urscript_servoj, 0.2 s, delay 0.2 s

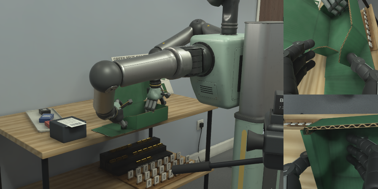R joints 107 9 -119 100 -68 12 84, 488 -57 785, 1 -13 -99, -6 99 -13, 54, tips 0 -33 145, 23 37 147, 0 39 147, -23 38 147. L joints 85 89 -124 125 3 16 93, 459 214 835, 50 -79 -34, -62 -6 -78, 61, tips 0 41 145, 23 -38 147, 0 -38 147, -23 -38 146. Torso joints 612. Base. Camera -769 1263 1302, 70 -68 -22, -69 -72 1
servoj([1.8749, 0.1606, -2.0830, 1.7403, -1.1948, 0.2065, 1.4748]) # right
rq_move(145) # right
set_thumb([0.000, -0.033, 0.145]) # right
set_index([0.023, 0.037, 0.147]) # right
set_middle([0.000, 0.039, 0.147]) # right
set_ring([-0.023, 0.038, 0.147]) # right
servoj([1.4815, 1.5539, -2.1575, 2.1854, 0.0546, 0.2842, 1.6223]) # left
rq_move(131) # left
set_thumb([0.000, 0.041, 0.145]) # left
set_index([0.023, -0.038, 0.147]) # left
set_middle([0.000, -0.038, 0.147]) # left
set_ring([-0.023, -0.038, 0.146]) # left
set_torso([0.612])
set_base([0.000, 0.000, 0.0000])

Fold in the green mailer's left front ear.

servoj([1.8541, 0.1248, -2.1082, 1.7111, -1.2063, 0.1942, 1.4826]) # right
rq_move(135) # right
set_thumb([0.000, -0.034, 0.145]) # right
set_index([0.023, 0.040, 0.149]) # right
set_middle([0.000, 0.043, 0.148]) # right
set_ring([-0.023, 0.044, 0.148]) # right
servoj([1.5012, 1.4007, -2.1055, 2.1383, 0.0029, 0.2351, 1.6506]) # left
rq_move(135) # left
set_thumb([0.000, 0.040, 0.146]) # left
set_torso([0.611])
set_base([0.000, 0.000, 0.0002])
